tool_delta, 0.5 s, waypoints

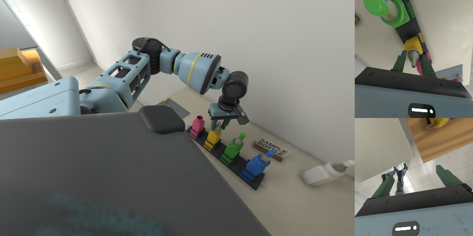R 413 310 -252, 1 100 0, 52 -1 -85, 110. L 181 408 332, -1 100 1, -100 -1 -9, 38. Base. Head 58 47. Camera 560, 0 73 69, 100 0 0

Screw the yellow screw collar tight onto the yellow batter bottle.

R500500500 L499501466500500498516 B500500500
